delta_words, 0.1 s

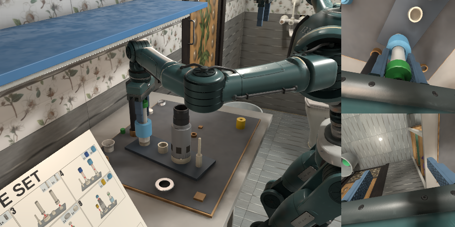R 372 236 1282, 0 100 0, -45 0 -89, 110. L -94 448 866, 0 100 0, -32 0 -95, 36. Base. Camera 1427, -1 46 89, 100 1 0

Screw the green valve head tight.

R right 0 L away 1 cw 11 close 6 B500500500
